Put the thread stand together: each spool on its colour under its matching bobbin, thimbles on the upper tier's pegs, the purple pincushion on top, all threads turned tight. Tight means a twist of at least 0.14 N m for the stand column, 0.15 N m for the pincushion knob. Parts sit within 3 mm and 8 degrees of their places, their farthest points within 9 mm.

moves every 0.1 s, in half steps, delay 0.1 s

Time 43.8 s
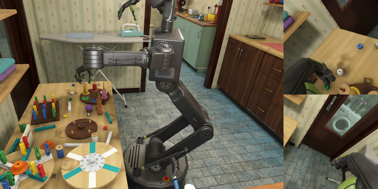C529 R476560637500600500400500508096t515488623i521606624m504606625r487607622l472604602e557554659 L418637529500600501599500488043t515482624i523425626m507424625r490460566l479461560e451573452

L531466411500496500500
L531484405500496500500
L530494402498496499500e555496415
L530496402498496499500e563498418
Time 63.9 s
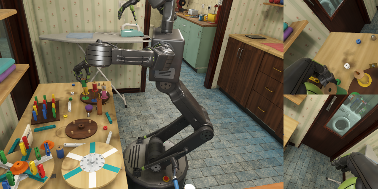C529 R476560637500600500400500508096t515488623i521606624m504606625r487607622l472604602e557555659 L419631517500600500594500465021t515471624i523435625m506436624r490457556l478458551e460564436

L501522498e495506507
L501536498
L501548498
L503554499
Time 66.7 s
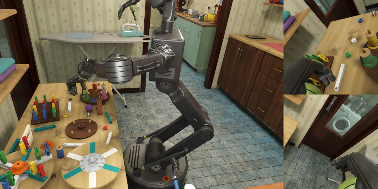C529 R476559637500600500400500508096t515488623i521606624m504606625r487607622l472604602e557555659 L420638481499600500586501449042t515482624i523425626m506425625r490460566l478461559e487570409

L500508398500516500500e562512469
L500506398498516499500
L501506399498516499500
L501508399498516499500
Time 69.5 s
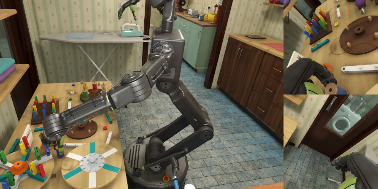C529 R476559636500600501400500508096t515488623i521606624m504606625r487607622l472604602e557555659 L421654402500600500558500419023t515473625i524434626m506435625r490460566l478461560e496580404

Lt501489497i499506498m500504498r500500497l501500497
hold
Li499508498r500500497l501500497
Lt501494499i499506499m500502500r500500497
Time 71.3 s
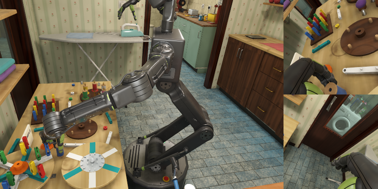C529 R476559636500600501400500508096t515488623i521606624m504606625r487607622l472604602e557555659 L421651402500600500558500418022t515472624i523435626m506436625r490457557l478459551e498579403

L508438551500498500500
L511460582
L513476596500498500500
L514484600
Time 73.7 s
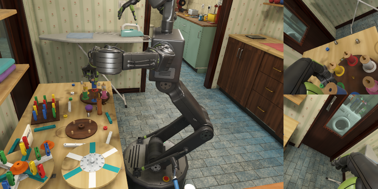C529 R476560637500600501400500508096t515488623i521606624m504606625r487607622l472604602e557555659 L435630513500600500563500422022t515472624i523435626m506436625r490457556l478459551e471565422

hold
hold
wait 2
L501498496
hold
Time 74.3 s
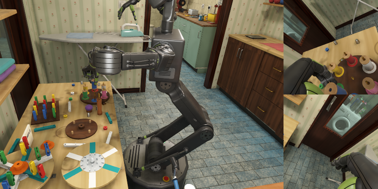C529 R476560637500600500400500508096t515488623i521606624m504606625r487607622l472604602e557555659 L435630513500600500563500422022t515472624i523435626m506436625r490457556l478459551e471565422

L501500496
hold
hold
L499506496503500499500
L498514495505500498500
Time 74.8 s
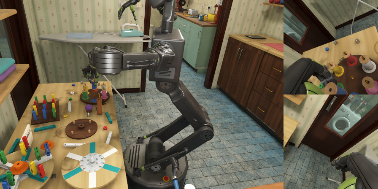C529 R476560637500600500400500508096t515488623i521606624m504606625r487607622l472604602e557555659 L435630513500600500563500422022t515472624i523435626m506436625r490457556l478459551e471566422

L498518495
L501522498
L501536498e491512507
L500548500
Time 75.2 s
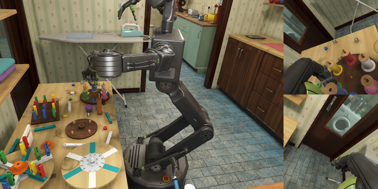C529 R476559637500600501400500508096t515488623i521606624m504606625r487607622l472604602e557555659 L435634512501600502563501422022t515472624i523435626m506436625r490457556l478459551e471568421

L500554500
L501556498
L501542498
L501526498t501495499i500504499
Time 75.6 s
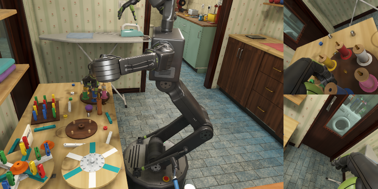C529 R476560637500600500400500508096t515488623i521606624m504606625r487607622l472604602e557555659 L435646512501600502563501422022t515472624i523435626m506436625r490457556l478459551e469574423

L501512498t500498500i500501500m500501500
Lt500501500i500499500m500499500
Lt500503500i500497500m500496500
Lt500505500i500495500m500494500
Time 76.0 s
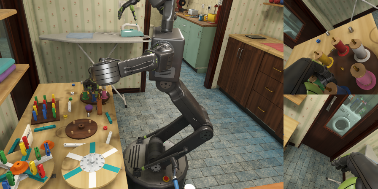C529 R476559637500600500400500508096t515488623i521606624m504606625r487607622l472604602e557555659 L435650512501600502563501422024t515473625i524434626m506436625r490457556l478459551e468576423

Lt500509500i500490500m500490501r500501502l500501502
Lt500507500i500492500r500503504l500502505
Lr500502506l500501504
Lm500498500r500501503
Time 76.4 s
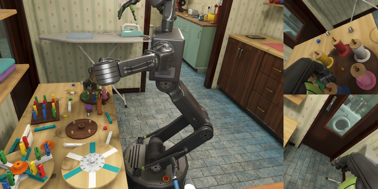C529 R476560637500600501400500508096t515488623i521606624m504606625r487607622l472604602e557555659 L435650512501600502563501422039t515481625i524426626m506427625r490458558l478460553e468576423

Lr500500502l501500502
L500484500r500500502
L498466499l500500502
L487446500r500500502l500500502
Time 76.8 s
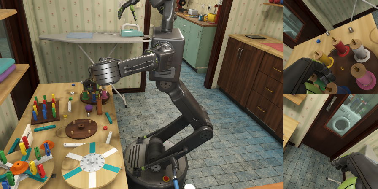C529 R476560637500600501400500508096t515488623i521606624m504606625r487607622l472604602e557555659 L435648512501600502563501422043t515482625i524424626m506425625r490460563l479460557e469574423

L474436502500498500500t500494500i500506500m500505500r500500503l500501502e501456504
L456452504498488499500l501501502e490462516
L440476507498478499500t500498500i500502500m500502500
L424502512499472502500t500495499i500503499m500503499r500500499l501500500
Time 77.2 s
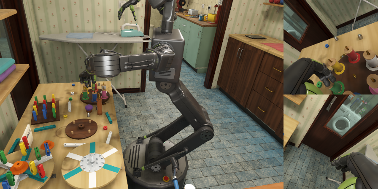C529 R477559637500600501400500508096t515488623i521606624m504606625r487607622l472604602e557555659 L427637513501600502568500426033t515477625i524429626m506429625r490460566l479461559e467568426

L416524511499470502500t500499500i500501500m500501500r500501500
L416532511497468501500r500500501
L421534508497468501500r500500501e466516549
L439532506499474502500
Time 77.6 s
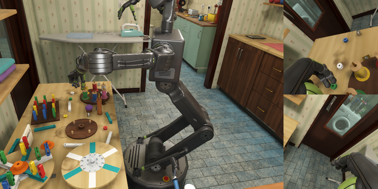C529 R476560637500600501400500508096t515488623i521606624m504606625r487607622l472604602e557555659 L409642516501600500583499444031t515476624i524430626m506430625r490460566l479461559e458571437

L456528504499480502500
L467530503
L471532503
L478534501
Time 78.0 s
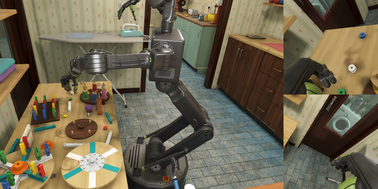C529 R476560637500600500400500508096t515488623i521606624m504606625r487607622l472604602e557555659 L399649517501600500589499454031t515476625i524430626m506430625r490460566l479461559e455576443

L487530500
L496516499
hold
hold
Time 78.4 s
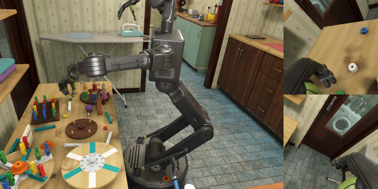C529 R476560637500600500400500508096t515488623i521606624m504606625r487607622l472604602e557555659 L396655517500600500589500454031t515476625i524430626m506430625r490460566l479461559e454579445

hold
hold
L501518498
L503536499t500494500i500506500m500505500
L503536499
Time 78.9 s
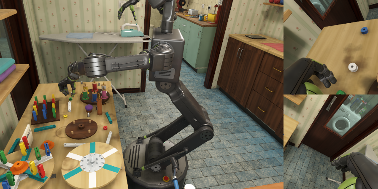C529 R476560637500600500400500508096t515488623i521606624m504606625r487607622l472604602e557555659 L396656517500600500589500454031t515476625i524430626m506430625r490460566l479461559e454580445

L501524498i500507500m500505500e497510508
L503512499t500495500i500506500m500505500
L503506497t500495500m500505500
L503506497500498500500t500498499m500501499
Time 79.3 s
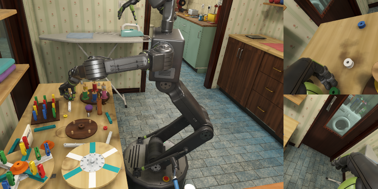C529 R476560637500600500400500508096t515488623i521606624m504606625r487607622l472604602e557555659 L396661517500600500589500454019t515471625i524438626m506437626r490460566l479461559e454583446

Lt501493498i499504499m500503499r500500499
L501506498500500500500t501489497i499507498m500505498r500500497l500500498
Lt501487497i499507498
L501504496m499505498r500500497l501500497
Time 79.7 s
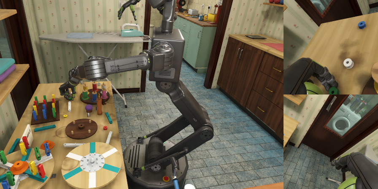C529 R476560637500600500400500508096t515488623i521606624m504606625r487607622l472604602e557555659 L396661518500600500589501455014t515469624i524441626m507439625r490460565l479461558e454583446

L504492495r500500497
L503476497t501490497r500500497l501499497
L505450498t501493498i499505498m500504499r500500497
L513432498t501495499i499504499m500503499r500500497l500500498
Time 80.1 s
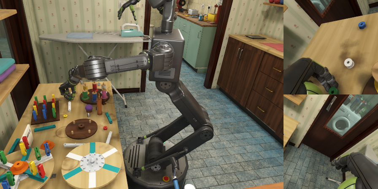C529 R476560637500600500400500508096t515488623i521606624m504606625r487607622l472604602e557555659 L396658517500600500589500455013t514468624i524441626m506439625r490460561l479461555e454580444

L527422497500498500500t501495499r500499498l500499498e508456482
L543424498500494500500i499503499m500502499e511454481
L559436500500490500500r499498499l500499500e514462479
L572454500500488500500e515470480
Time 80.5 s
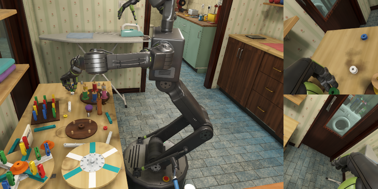C529 R476559637500600500400500508096t515488623i521606624m504606625r487607622l472604602e557555659 L402644517499600500590501457014t514469624i524441626m506439625r491459559l479460553e456573441

L568468498500488500500e512480483
L558480497500490500500t501493498m500503499
L540496499i500504499l500500499
L525510500
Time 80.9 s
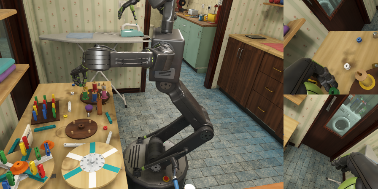C529 R476559637500600501400500508096t515488623i521606624m504606625r487607622l472604602e557555659 L416636517499600500594501465014t514469624i524441626m506439625r490458559l479459553e459568437

L513508498t501495499i500503499
hold
L501500498501500498500i499503499l500500501
L501500498t501494499
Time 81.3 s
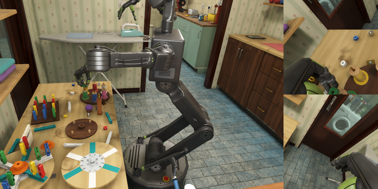C529 R476560637500600500400500508096t515488623i521606624m504606625r487607622l472604602e557555659 L420638518499600500594501465014t514469624i524441626m506439625r490458558l478459553e459569436

Lm500502499
hold
L501506498r500500501l501500500
L501514498t501495499
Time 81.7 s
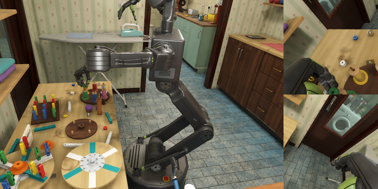C529 R476560637500600500400500508096t515488623i521606624m504606625r487607622l472604602e557555659 L420638518500600500594500465014t514469625i524441626m506439625r490458558l478459553e459569436

L501518498t501496499l501500501
L501516498
L501516498r500501501
L503514499t501496499i500502499m500501499r500500501
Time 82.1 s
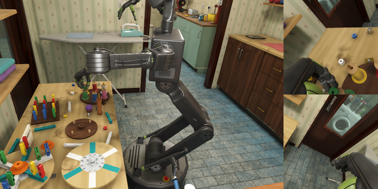C529 R476560637500600500400500508096t515488623i521606624m504606625r487607622l472604602e557555659 L420642518500600500594500465014t514469625i524441626m506439625r490458559l479459554e459572437

L503508499t500499500i500501500m500501500r500500499
L501504498t500501500i500499500m500499500r500499499
Lt500503500i500497500m500497500r500500499
Lt500505500i500495500m500495500
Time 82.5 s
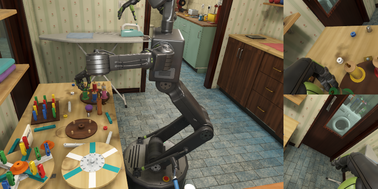C529 R476560637500600500400500508096t515488623i521606624m504606625r487607622l472604602e557555659 L420644518500600500594500465016t514470625i524440626m506439625r490458559l479459554e458573437

Lt500507500i500489500m500491501r500501503l500500502
Lt500505500i500492500m500494501r500501505l500502503
hold
Lt501500500m500499500r500501503l501501503
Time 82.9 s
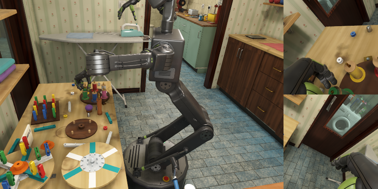C529 R476560637500600500400500508096t515488623i521606624m504606625r487607622l472604602e557555659 L420644518500600500594500465031t514477625i524431626m506431626r490459563l478460557e458573437

L501496498r500500502
L501482498r500500502
L498468499r500500501l500500501
L483462511
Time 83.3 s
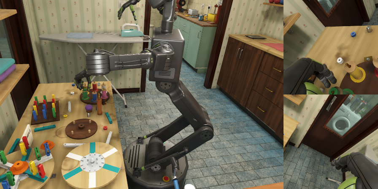C529 R476560637500600500400500508096t515488623i521606624m504606625r487607622l472604602e557555659 L420643518500600500594500465031t515477625i524430625m506430626r490459565l479461559e458572437

L466468524500502500500e486478527
L447500537500504500500e477492549
L434532543500504500500
L432548544500504500500
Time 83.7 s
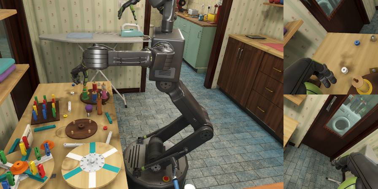C529 R476560637500600500400500508096t515488623i521606624m504606625r487607622l472604602e557555659 L410640524500600500593500463031t515476625i524430625m506430626r490460566l479461559e454571446

L434544543501504503500
L448542535499504502500
L459536526
L475532517502502501500
